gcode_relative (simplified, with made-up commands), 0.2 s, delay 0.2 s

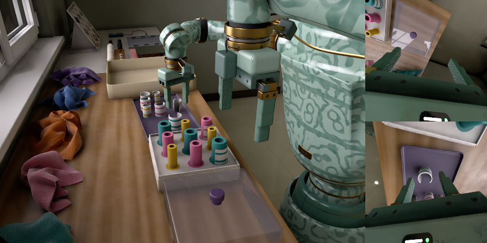R 475 -274 115, 0 -1 -100, 96 28 0, 57. L 528 229 309, 0 0 -100, 0 100 0, 110. Base. Camera 774 638 552, -29 -83 -47, -94 34 -2

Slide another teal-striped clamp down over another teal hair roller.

T1 G91 G1 X0.0 Y-6.2 Z-13.4 A-0.2 B0.1 C-3.0 S57.1
